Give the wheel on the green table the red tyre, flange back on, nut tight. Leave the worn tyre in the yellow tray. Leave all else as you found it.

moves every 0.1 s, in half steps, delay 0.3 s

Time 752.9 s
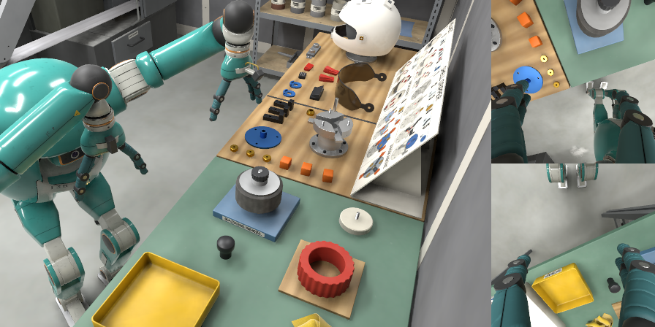C539 R433655421500600499573501569126t500425646i512574647m488574647e381631381 L499645487501600500427500432126t500575645i512426647m488426647e490621553

hold
R500496500 L500496500
R500482500e494476503 L498482502e500488500
R498466502e492460505 L498466502e498470500
R498454502e493454507 L498454500e496458500
R500448500e497454508 L500446500498500498500e494452499
R500452498498500498500e497454508 L500452500e496456498
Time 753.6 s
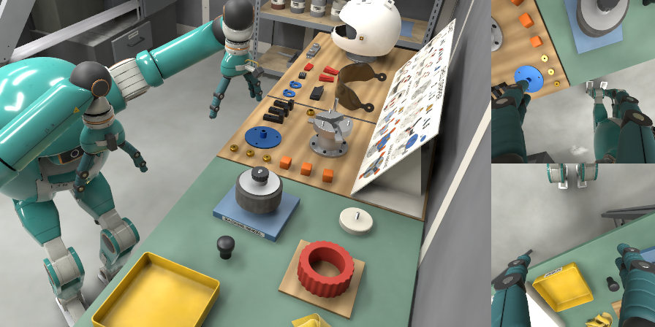C539 R433652421500600499572501569126t500425646i512574647m488574647e381629381 L499642487501600500427500432126t500575645i512426647m488426647e490620553

R500458500e494458505 L500460500e496460500
R500462500500500500500e494460505 L500462500e496460498
R500462500e497462506 L500460500e496460498
R500466500e496466504 L500464500e498464498
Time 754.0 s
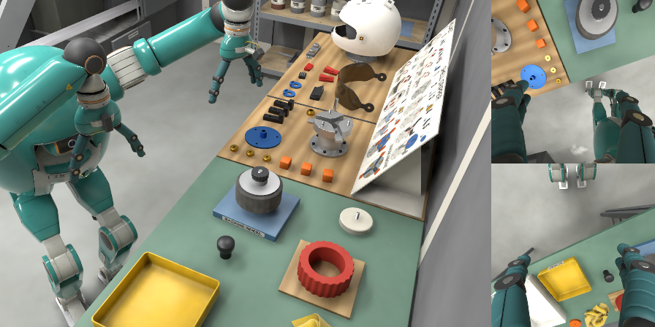C539 R433642422501600498572501569126t500425646i512574647m488574647e380618383 L499631488501600499427500432126t500575645i512426647m488426647e489610553

R500464500e496464504 L500464500e498462500
R502460500e497460506 L500460500e498458498
R502460500e495458507 L500460500e498458498
R500472500e494464505 L502472498502500500500e500464500
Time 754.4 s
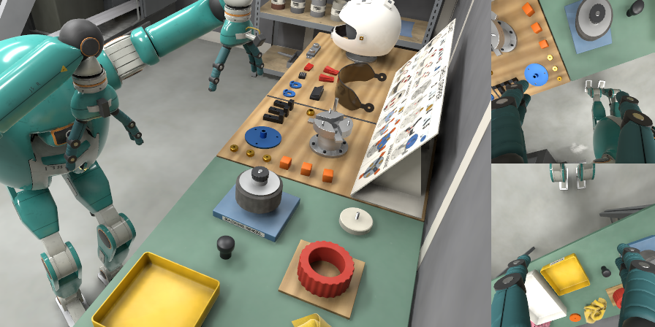C539 R432634422500600498573501569126t500425646i512574647m488574647e379610384 L499623488501600499427500432126t500575645i512426647m488426647e488602553

R500488500e494480501 L502488498e500474500
R502500498502500500500 L502500498500500502500
hold
R500496500500500500500 L500498500500500500500
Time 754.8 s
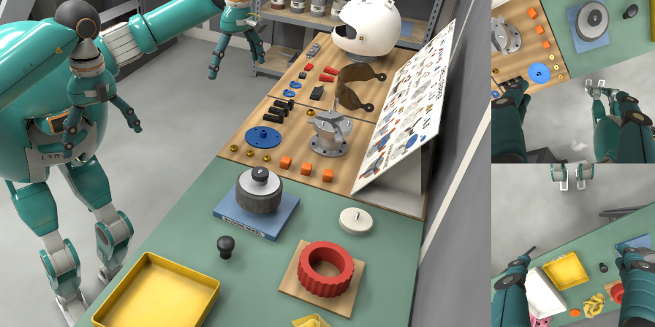C539 R433626422501600498572501569126t500425646i512574647m488574647e377601385 L499616487501600500427501432126t500575645i512426647m488426647e487592553

hold
L500498500
B501500503
B506501512
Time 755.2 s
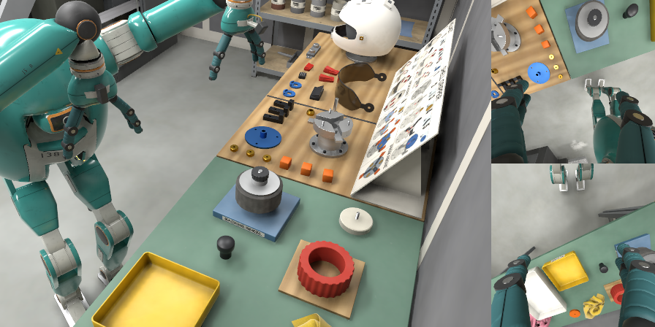C539 R433627421500600499573501569126t500425646i512574647m488574647e377601385 L499616487500600500427500432126t500575645i512426647m488426647e488592553

B512502524
B519504537
B524505548
B529506558
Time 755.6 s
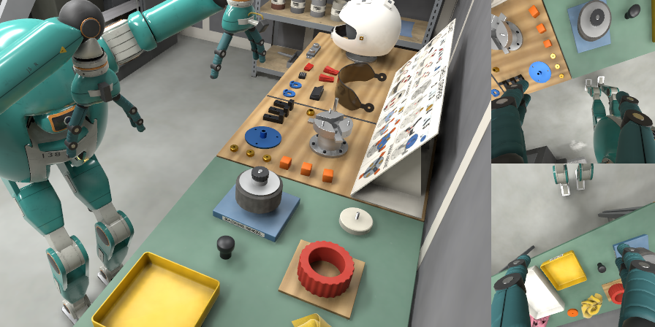C539 R436626422500600499571500571126t500425646i512574647m488574647e380601385 L500616490501600500429500430126t500575645i512426647m488426647e488592554

B533507566
B535508571
B537509575
B537509576
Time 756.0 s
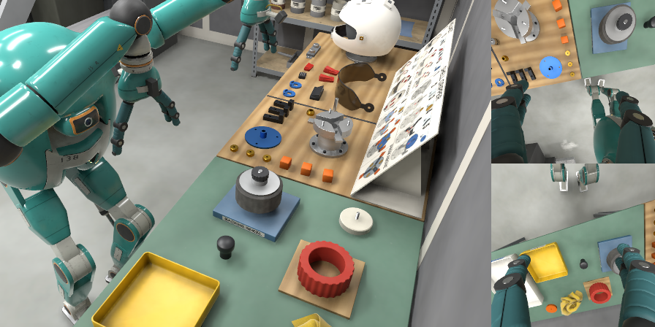C539 R457626429500600499559501581126t500425646i512574647m488574647e404601383 L510616505501600500440500420126t500575645i512426647m488426647e488592566

B537509575
B535508571
B532507566
B529506559
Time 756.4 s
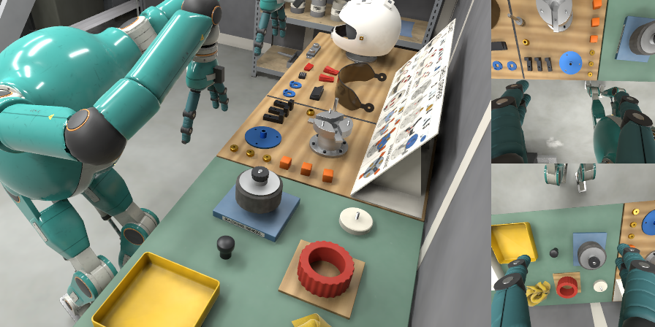C539 R486626444500600499539501592126t500425646i512574647m488574647e444601388 L521616531501600500460500408126t500575645i512426647m488426647e485592584

B524505549
B519504538
B513503526
B506501513
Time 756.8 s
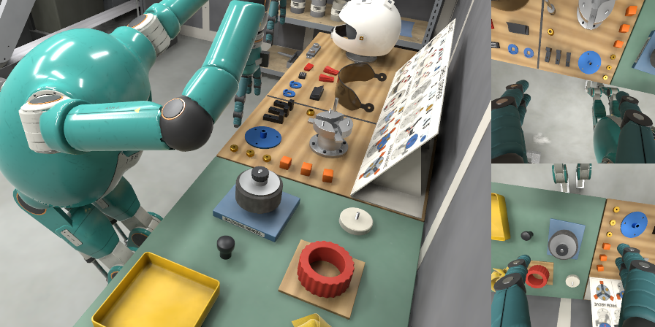C539 R509626464500600499519501598126t500425646i512574647m488574647e484601402 L525616556501600500480500402126t500575645i512426647m488426647e477592603

hold
hold
hold
hold
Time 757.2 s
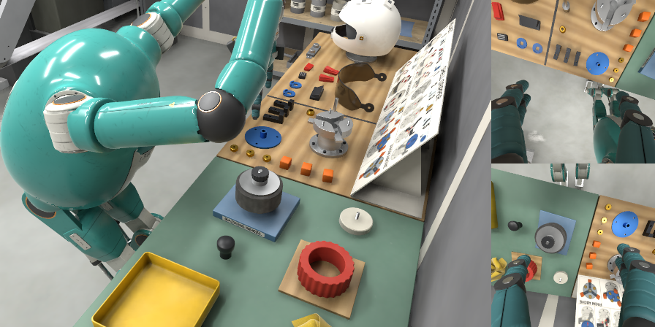C539 R514627470500600499514501599126t500425646i512574647m488574647e492601406 L525616562501600500485500401126t500575645i512426647m488426647e475592607

R502502496t500501500i500499500m500499500 L502502498500502500500t500499500i500501500m500501500
R498506476500498500500t500509500i500491500m500491500e487490469 L498506480500512500500t500491500i500509500m500509500
R495510450t500512500i500488500m500488500e472476443 L496512458500524500500t500488500i500512500m500512500
R492516420500496500500t500511499i500489499m500489499e455472416 L497522430500540500500t500489500i500511500m500511500
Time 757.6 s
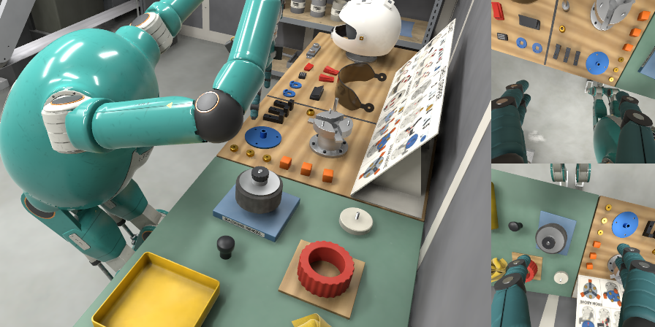C539 R513626469501600499515501599126t500425646i512574647m488574647e492601406 L525616562501600500484500401126t500575645i512426647m488426647e475592606

R490524399500494500500t500508499i500490499m500490499e440474400 L497528410500552500500t500492500i500511500m500511500
R489526391500494502500t500506500i500489500m500489500e434486400 L496532400500558500500t500494500i500511500m500511500
R489524391502494502500t500506500i500488500m500488500e436508408 L494532398500560500500t500494500i500511500m500511500
R489526393502494500500t500506500i500487500m500487500e439522418 L494532400500560500500t500494500i500511500m500511500
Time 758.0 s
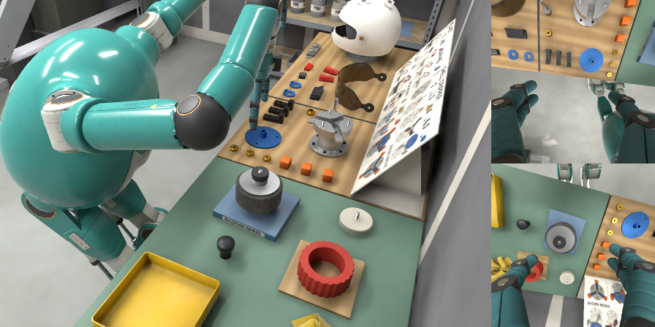C539 R512629456501600499512501599105t500438645i512560647m488560647e486597395 L524620550501600500462500407106t500562646i512439647m488439647e478591604

R491526390500494500500t500507500i500488500m500488500e436524424 L496530400500560500500t500493500i500511500m500511500
R491524390498494500500t500508500i500488500m500488500e433520432 L496532400500560500500t500492500i500511500m500511500
R489524391498494500500t500509500i500495500m500495500e430520439 L494534400500560500500t500492500i500504500m500504500
R489524393500494500500t500509500i500496500m500496500e426518445 L494532400498558500500t500491500i500505500m500505500
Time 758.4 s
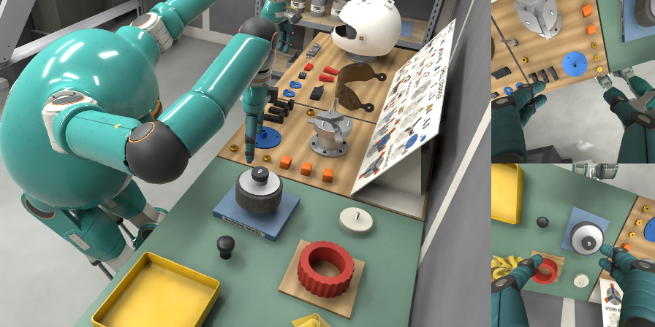C539 R509635432501600500507500600083t500446646i512546646m488546646e472598374 L523627528501600500425501433085t500555646i512453647m488453647e489590594

R491526392500494500500t500509500i500498500m500498500e425512453 L496532400498558502500t500491500
R491526392500494500500t500499500i500499500m500499500 L496532400500560500500t500501500i500501500m500501500
R491526392500496500500t500504499i500493499m500493499 L496532400500560500500t500496499i500507499m500507499
R492524396498496500500t500503500i500499500m500499500 L496532400500560500500i500501500m500501500
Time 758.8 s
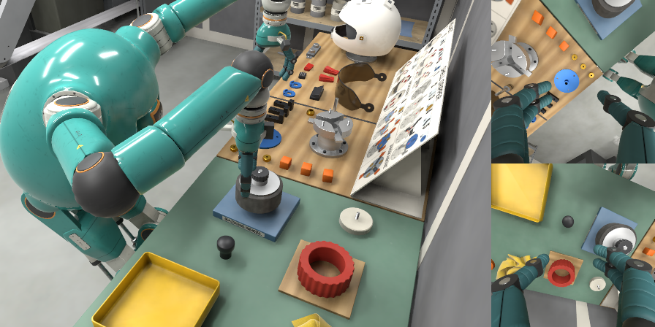C539 R506641408501600500503500600064t500456646i512538647m488538647e456602361 L521634506500600500404500473067t500545646i512461647m488461647e500590579

R491520408498494500500t500505500 L496534400500560500500e525514411
R494514436t500505500i500498500m500498500 L496534400500558500500t500496500i500502500m500502500
R496508462t500502500i500501500m500501500 L494532400500558500500t500498500i500499500m500499500
R500504482 L494532400500560500500
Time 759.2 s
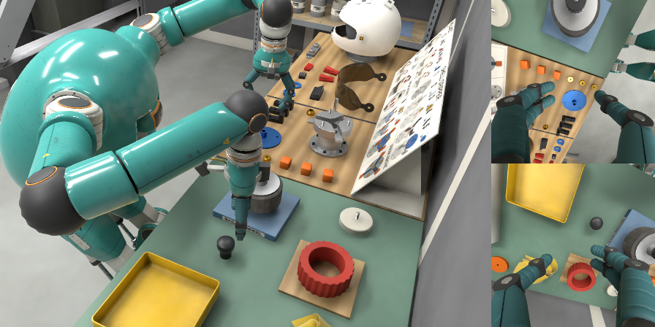C539 R504646386500600500499500600057t500460645i512534646m488534646e441604353 L520641484500600500402500518059t500540645i512464647m488464647e508594560

L496532402500560500500
L497528410498554500500
L496524424498544498500
L497516448500530498500
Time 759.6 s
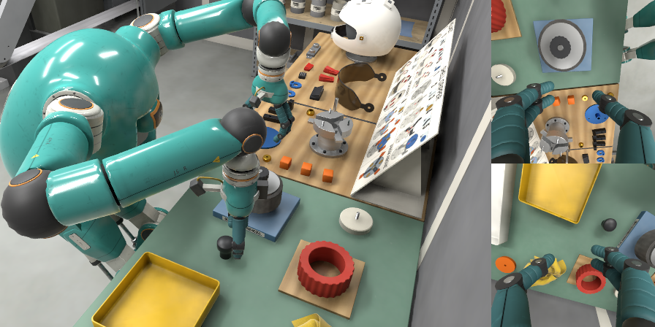C539 R503648378500600500498500600055t500463645i512535646m488535646e435604352 L518648462500600501419499559057t500538645i512464647m488464647e511598538

L497510470500518500500
L501504488498508500500
hold
hold
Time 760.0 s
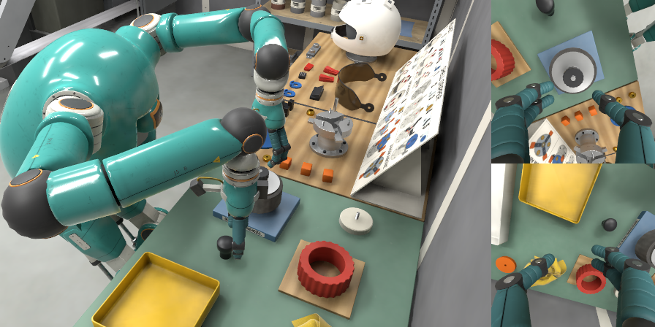C539 R503648378500600500498500600055t500463645i512536646m488536646e435604352 L517653448500600501440499580057t500538645i512463647m488463647e510602522

hold
L496504500500514500500e498492502
L494508501500528500500
L494510501500534500500
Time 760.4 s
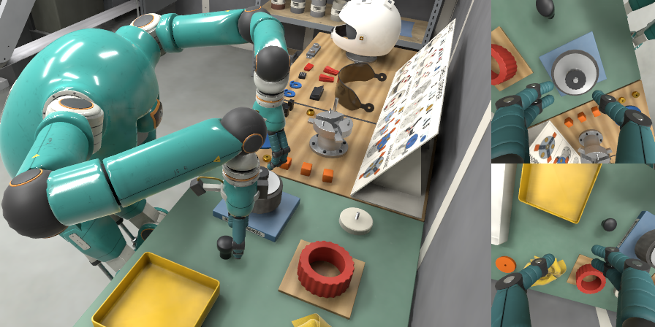C539 R503648378500600500498500600055t500463645i512536646m488536646e435604352 L517653447500600500442500581057t500538645i512463647m488463647e510603521

L494512501500534500500
L494514503500528500500
L496518500500524500500
L498530500
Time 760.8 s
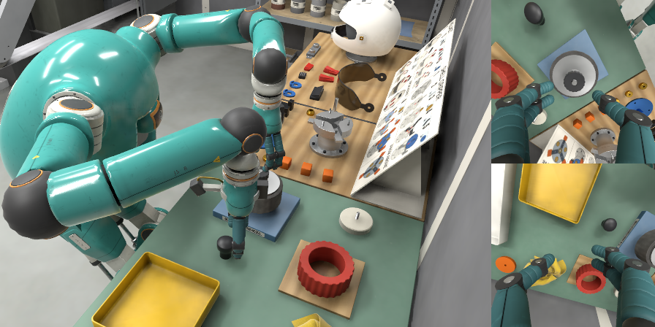C539 R503648378500600500498500600055t500463645i512536646m488536646e435605352 L516656447500600500462500592057t500538645i512463647m488463647e510603521

L498544500
L500546500
L500538500
L500522500
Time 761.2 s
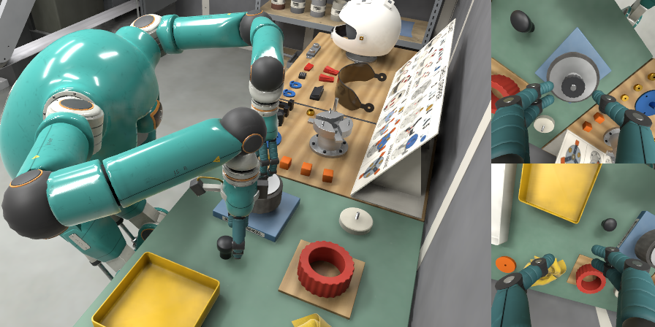C539 R503648378500600500498500600055t500463645i512536646m488536646e435605352 L515661447500600500472500596057t500538645i512463647m488463647e511606522

L500506500500502500500
hold
Lt500496500i500504500m500504500
Lt500495500i500505500m500505500
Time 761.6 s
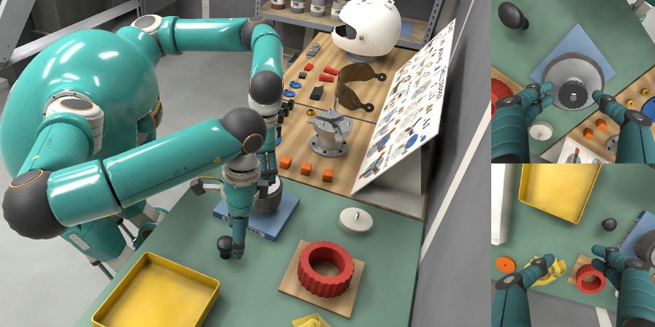C539 R503648378500600500498500600055t500463645i512536646m488536646e435605352 L515667447500600500472500596057t500538645i512463647m488463647e512610522

Lt500495500i500505500m500505500
Lt500495500i500505500m500505500
Lt500495500i500505500m500505500
Lt500495500i500505500m500505500
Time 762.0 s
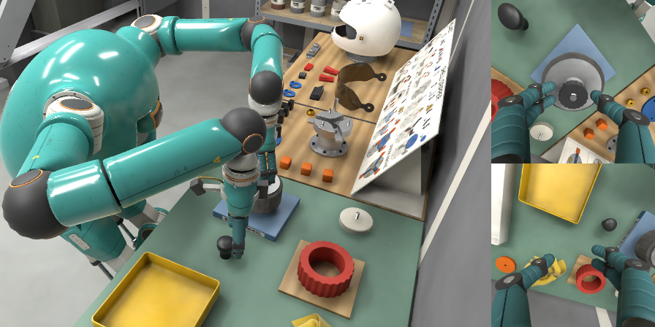C539 R503648378500600500498500600055t500463645i512536646m488536646e435605352 L515667447500600500473500596050t500534645i512467647m488467647e512610522

Lt500495500i500505500m500505500
Lt500501500i500505500m500505500
Lt500501500i500505500m500505500
Lt500499500i500501500m500501500
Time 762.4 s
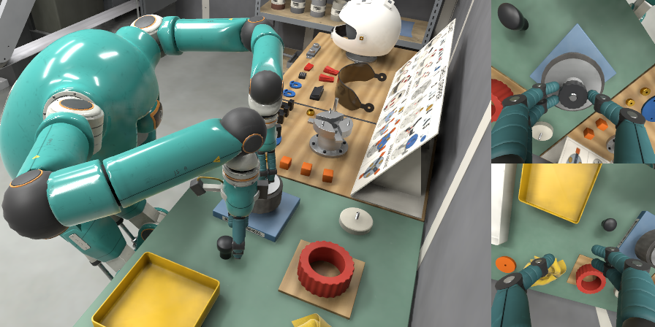C539 R503648378500600500498500600055t500463645i512536646m488536646e435605352 L515667447500600500473500596040t500529645i512472647m488472647e512610522

Lt500488497i500506498m500506498
Lt500479494i500512496m500513496
Lt500475491i500518494m500518494
L500500500m500518494
Lt500476491i500518494m500519494
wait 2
L500500500500454500500
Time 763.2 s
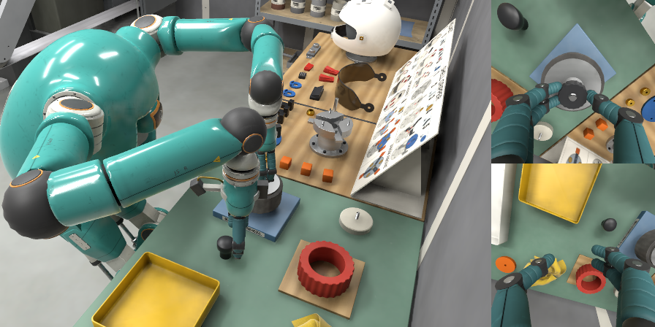C539 R503648378500600500498500600055t500463645i512536646m488536646e435605352 L515667447500600500473500596034t500527645i512476646m488475646e512610522

L500500500500410500500
L500500500500394498500
L500500500500392498500
L500500500498392498500
L500500500498392498500
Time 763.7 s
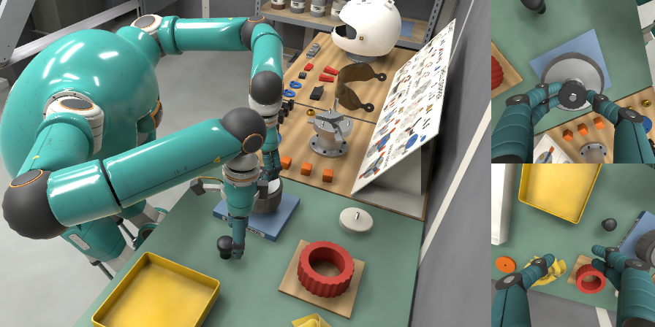C539 R503648378500600500498500600055t500463645i512536646m488536646e435605352 L515667447500600500428500569034t500527645i512476646m488475647e511609522

L500500500498392498500
L500500502500392498500e496482500
L500498502500394498500
L500498502500392498500
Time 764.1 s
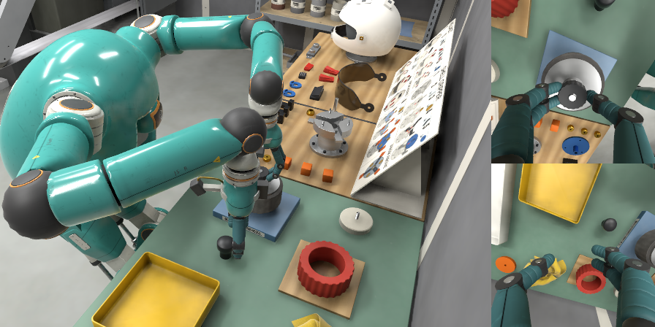C539 R503648378500600500498500600055t500463645i512536646m488536646e435605352 L515667447500600500400500506034t500526645i512476646m488475647e511608522

L500500502498392498500
L500498502498392498500
L500498502500392498500
L500500502500392498500e494480497
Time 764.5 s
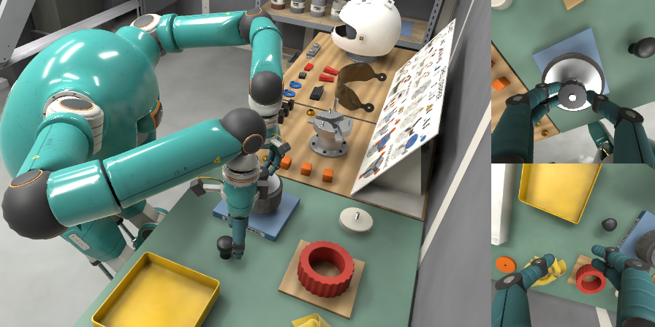C539 R503648378500600500498500600055t500463645i512536646m488536646e435605352 L515667447500600500427500432034t500526645i512476646m488475647e510605522

L500498502500392498500
L500498502500392498500
L500498502498392498500
L500498502498392498500
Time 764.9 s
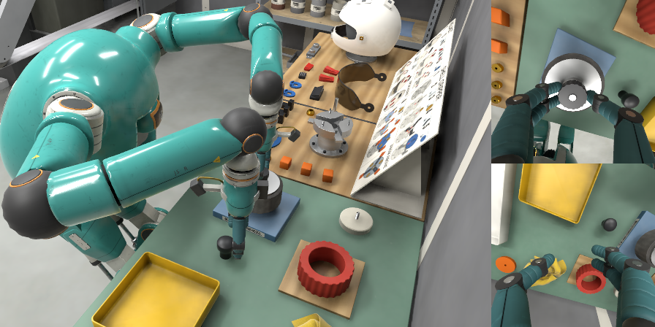C539 R503648378500600500498500600055t500463645i512536646m488536646e435604352 L515667447500600500508500400034t500527645i512476646m488475647e509600521

L500498500500394500500
L500498500500394500500e489476493
L500498500500392498500
L500498500498392498500
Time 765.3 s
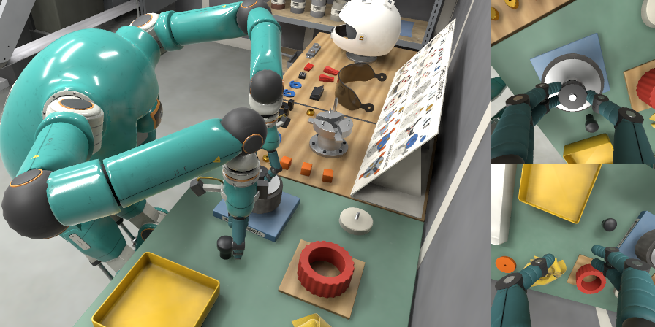C539 R503648378500600500498500600055t500463645i512536646m488536646e435604352 L515667447500600499571500430034t500526645i512476646m488475647e508598521

L500498500498392498500
L500498500500392498500
L500498500500392498500
L500498500498392498500
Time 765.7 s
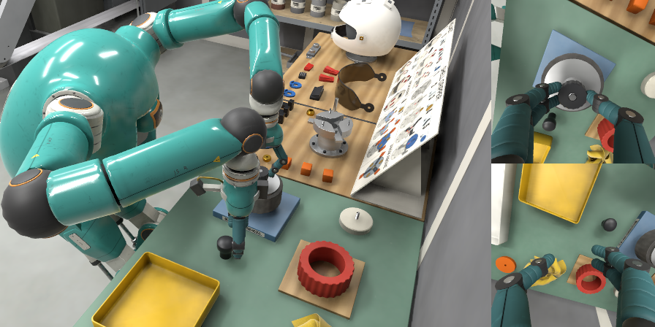C539 R503648378500600500498500600055t500463645i512536646m488536646e435604352 L515667447500600500600500502034t500526645i512476646m488475647e506594520

L502498500498392498500
L502498500500400498500t500482494i500514496m500515496
L502498500500434498500t500494499i500505499m500505499
L502498500500472500500t500501500i500499500m500499500
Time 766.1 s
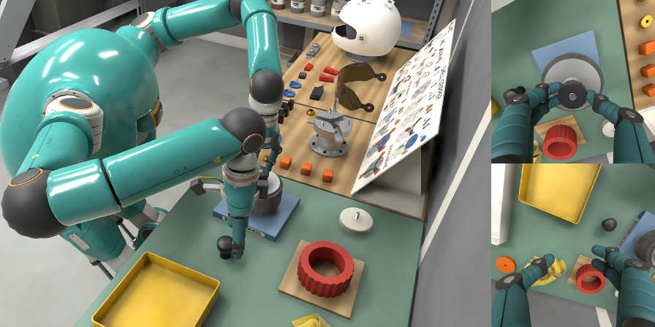C539 R503648378500600500498500600055t500463645i512536646m488536646e435604352 L515667447500600500567500574034t500526645i512476646m488475647e504589519

R500500500 L502498500500492500500t500502500i500498500m500498500
Lt500503500i500497500m500497500
Lt500503500i500496500m500496500
Lt500504500i500495500m500495500
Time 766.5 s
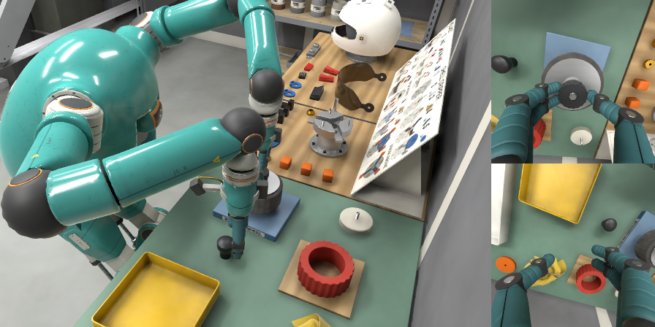C539 R503648378500600500498500600055t500463645i512536646m488536646e435604352 L515667447500600500533500595038t500528645i512474647m488473647e502586518

Lt500502500
hold
Lt500501500
L498502500
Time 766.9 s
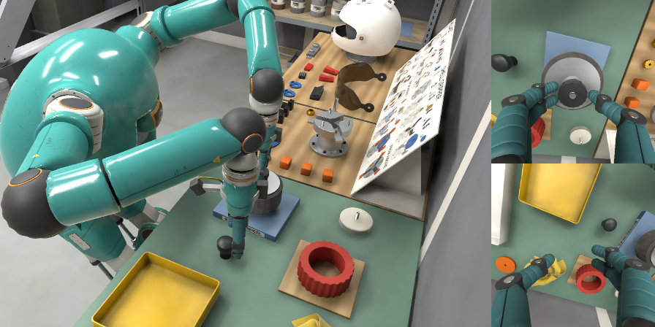C539 R503648378500600500498500600055t500463645i512536646m488536646e435604352 L515667447500600500532500595046t500532645i512469647m488469647e502586518

hold
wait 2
L500500500500544500500
L500500500502590502500e509514505
L500500500502606502500
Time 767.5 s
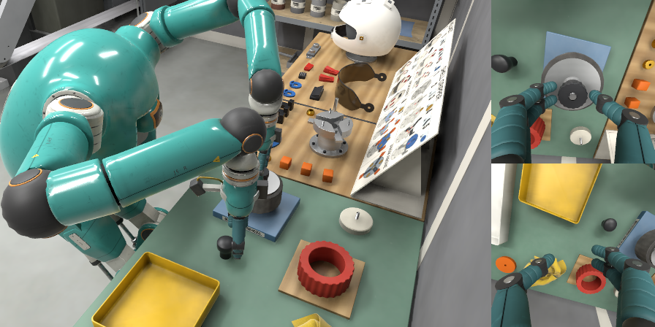C539 R503648378500600500498500600055t500463645i512536646m488536646e435604352 L515667447500600500532500595048t500533645i512468647m488468647e502586518

L500500500502606502500
L498500500500606502500
L500500500500606502500
L500500500502606500500
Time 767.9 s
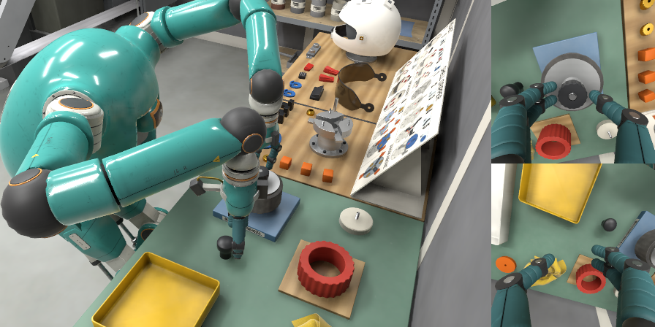C539 R503648378500600500498500600055t500463645i512536646m488536646e435604352 L515667447500600500576500566048t500533645i512468647m488468647e504589519

L500500498502606500500
L500502498500606502500
L500500500500606502500e506514503
L500500502502606500500
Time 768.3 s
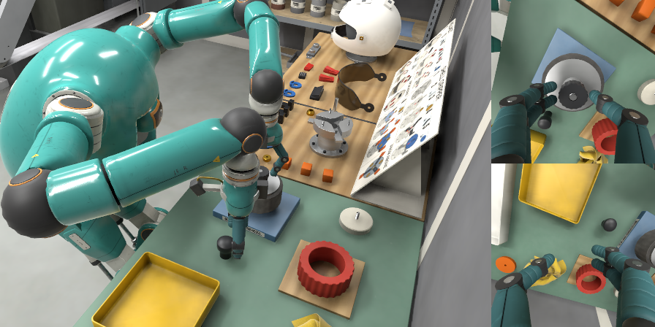C539 R503648378500600500498500600055t500463645i512536646m488536646e435604352 L515667447500600500600500492048t500533645i512468647m488468647e507594520

L498500500502606500500
L500500500502606502500
L500500498500606502500
L500500500500606502500
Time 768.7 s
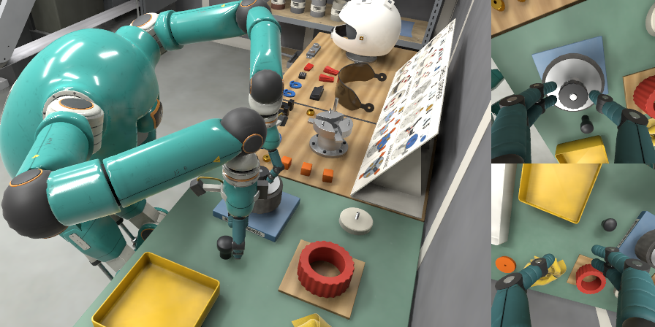C539 R503648378500600500498500600055t500463645i512536646m488536646e435604352 L515667447500600500564500423048t500533645i512468647m488468647e508598521

L500502500502606502500
L500500500502606502500e502510502
L500502500500606502500
L500500500500606500500
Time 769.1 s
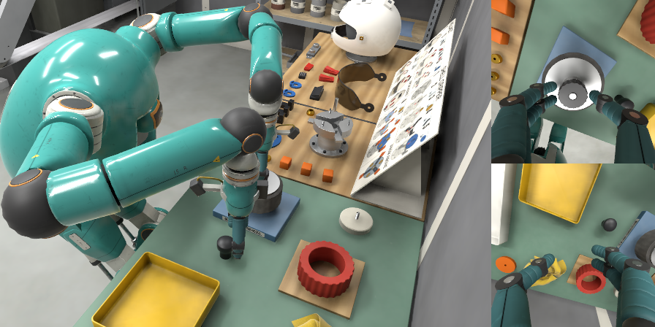C539 R503648378500600500498500600055t500463645i512536646m488536646e435604352 L515667447500600500490500401048t500533645i512468647m488468647e510602522

L500500500502606500500
L498500500502606502500
L500500500502606502500e502510500
L500500500500606502500
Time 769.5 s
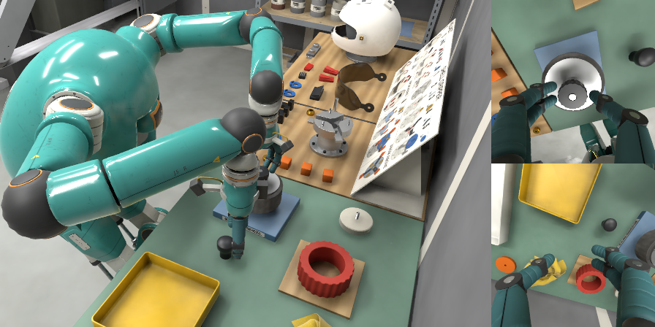C539 R503648378500600500498500600055t500463645i512536646m488536646e435605352 L515667447500600500422500438048t500533645i512468647m488468647e511605522

L500500500500606502500
L500502500502606502500
L500500498502600502500t500496500i500505500m500505500
L500500500500568500500t500495500e500498502
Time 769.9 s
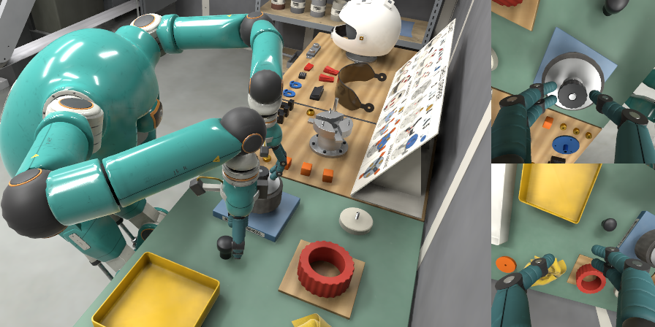C539 R503648378500600500498500600055t500463645i512536646m488536646e435604352 L515667447500600500403500522048t500533645i512468647m488468647e511608522

L500500500500534500500t500495500i500505500m500505500
L500500500500516500500t500495500i500505500m500506500
L500502500500510500500t500499500i500506500m500506500
L500500500500508500500t500501500m500501500
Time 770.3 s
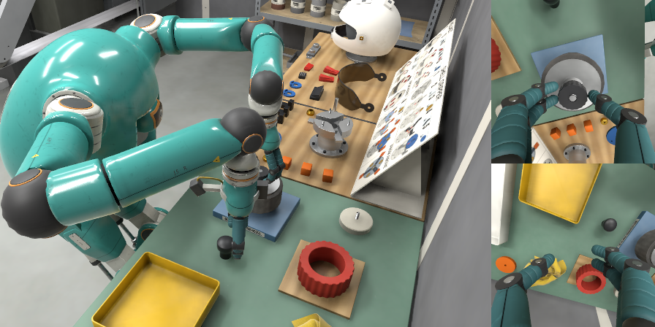C539 R503648378500600500498500600055t500463645i512536646m488536646e435604352 L515667447500600500431500572042t500530645i512471647m488471647e511609522

L500500500500498500500t500491498i500506498m500507498
L498500500500458500500t500481494i500512496m500513496
L498500500500414500500t500480494i500513496m500514496
L500500500500392498500t500483494i500512496m500513496
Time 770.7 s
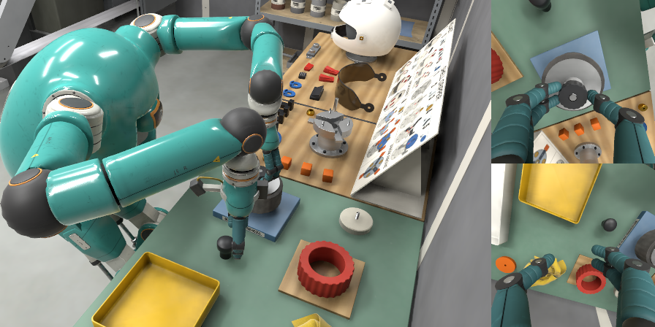C539 R503648378500600500498500600055t500463645i512536646m488536646e435604352 L515667447500600500438501578038t500529646i512475647m488474647e511609522

L500500500498390498500t500484495
L500500500498390498500
L500500502498388498500
L500500502500388498500t500483495i500513496m500514496e496482500
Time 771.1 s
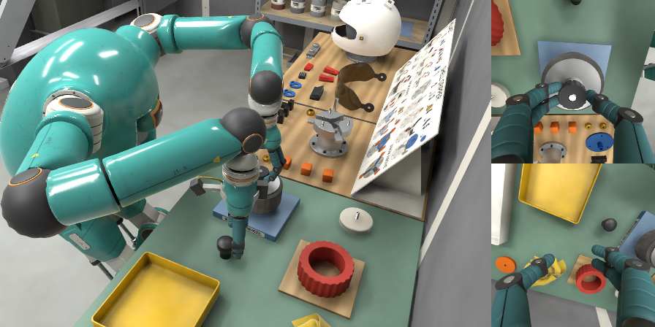C539 R503648378500600500498500600055t500463645i512536646m488536646e435604352 L515667447500600500404500527034t500526645i512475647m488474647e511607522

L500498502500388500500t500483494
L500498502498388498500t500480493i500515495m500516495
L498498502498390498500t500478492i500517494m500518494
L498498502500390498500t500477492i500518494m500519494
